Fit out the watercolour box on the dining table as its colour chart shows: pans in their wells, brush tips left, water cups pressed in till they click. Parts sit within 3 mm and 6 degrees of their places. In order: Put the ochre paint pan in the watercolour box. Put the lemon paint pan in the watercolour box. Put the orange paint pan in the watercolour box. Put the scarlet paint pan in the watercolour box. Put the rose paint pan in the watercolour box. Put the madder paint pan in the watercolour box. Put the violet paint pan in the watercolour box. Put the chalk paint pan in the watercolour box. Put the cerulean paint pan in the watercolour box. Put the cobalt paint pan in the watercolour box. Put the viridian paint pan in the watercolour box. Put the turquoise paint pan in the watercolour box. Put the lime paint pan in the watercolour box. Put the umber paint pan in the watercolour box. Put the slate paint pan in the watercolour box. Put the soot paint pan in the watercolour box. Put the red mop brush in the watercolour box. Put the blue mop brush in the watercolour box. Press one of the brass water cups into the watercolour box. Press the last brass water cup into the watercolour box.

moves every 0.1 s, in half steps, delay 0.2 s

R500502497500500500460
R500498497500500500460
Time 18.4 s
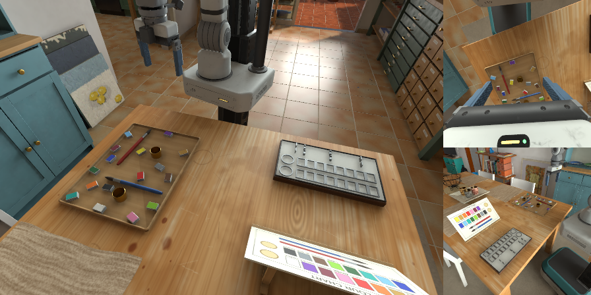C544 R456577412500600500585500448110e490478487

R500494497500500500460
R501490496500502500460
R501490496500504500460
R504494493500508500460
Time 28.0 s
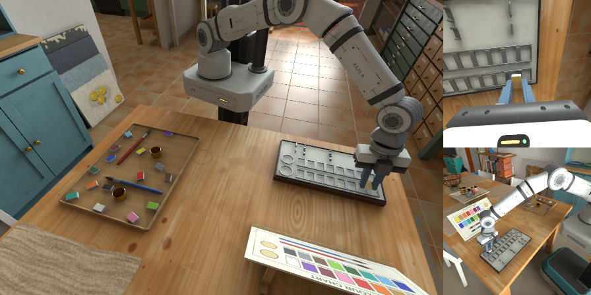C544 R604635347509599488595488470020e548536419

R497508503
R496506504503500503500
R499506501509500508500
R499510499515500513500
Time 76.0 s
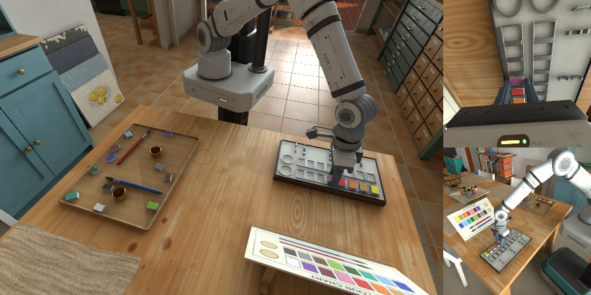C544 R584637356507599492531506595030e539523422

R500508497512500508500
R500506497507500504500
hold
hold
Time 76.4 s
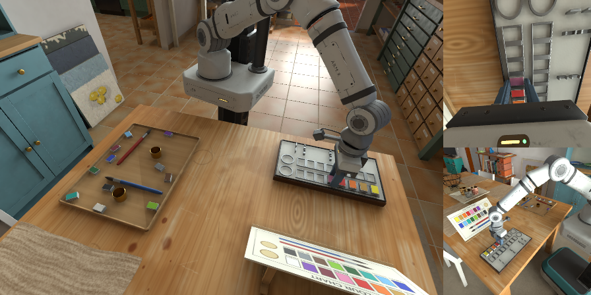C544 R584638356500600501530499595030e541528419

R501504499500500500509
hold
hold
hold
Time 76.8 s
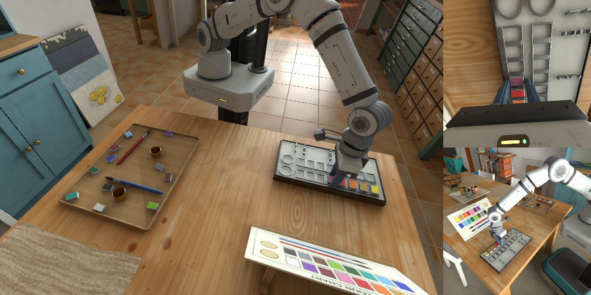C544 R584638356500600501530499595039e541528419

hold
R500494497
R499484499
R490474499
R476470503500502500500
R450480509500504500500
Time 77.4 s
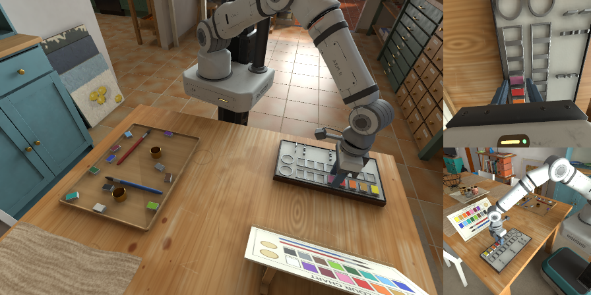C544 R583635356500600501530499595039e540526420

R426492514500504500500
R406500518500504500500
R396504520500504500500
R392504522500504500500
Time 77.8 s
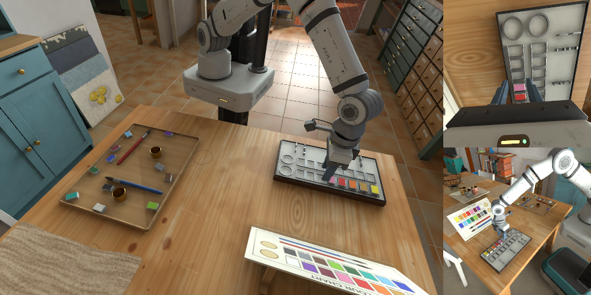C544 R571631358500600501533500594039e531516422

R392504522501504501500
R392504522501504501500
R392504519500504500500
R391502521500504500500
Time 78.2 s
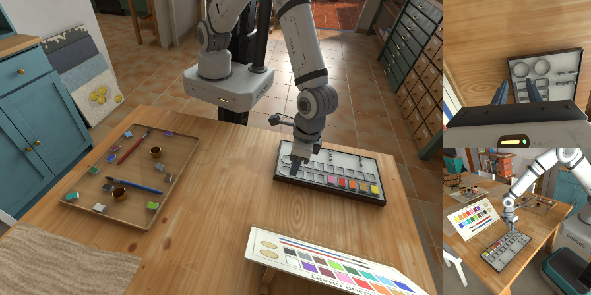C544 R548631363500600501536499593039e519508424

R392502522500504503500
R394504520500504503500
R394504520501504501500
R391502521500504500500
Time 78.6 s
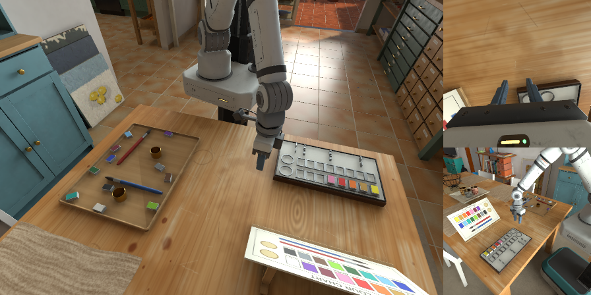C544 R524631368500600500538500592039e507502427

R392504522500504500500
R394504520500504500500
R394504520501504501500
R391502521500504503500
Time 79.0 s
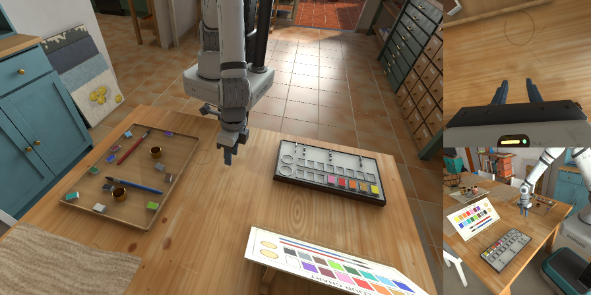C544 R501631373501600500541500591039e495499429

R392502522500504503500
R392504522501504501500
R391504521501506501500
R391504521
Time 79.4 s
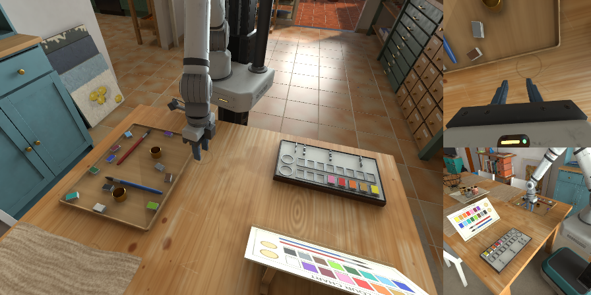C544 R478631378500600500544500590039e483498432

R392502522499504501500
R394504520499504501500
R394504520501504501500
R392504522501504501500
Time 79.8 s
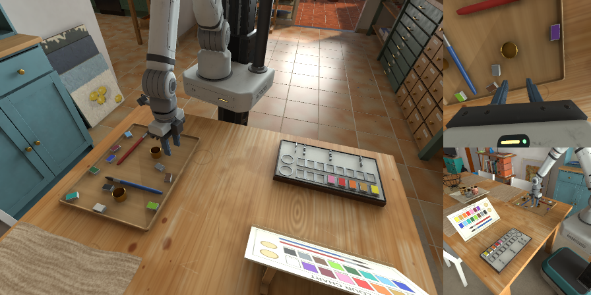C544 R454631383500600500547500588039e470498434

R392502522501506501500
R391502521
R394504520499504501500
R401510519499504501500
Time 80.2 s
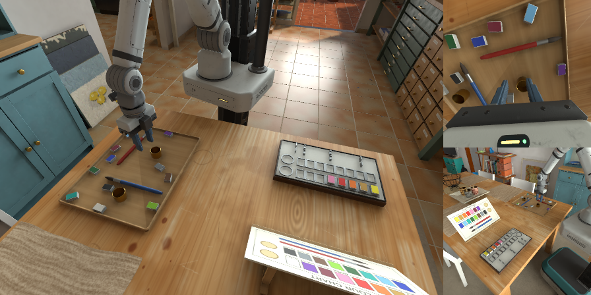C544 R431631388500600500550500587039e458500437

R410514517501504501500
R436526512501504501500
R461534505
R483530501
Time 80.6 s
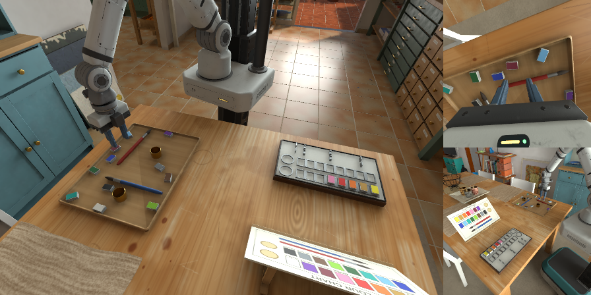C544 R410633392500600500552500585039e448505438

R496520499500502500500
R501510499
hold
hold
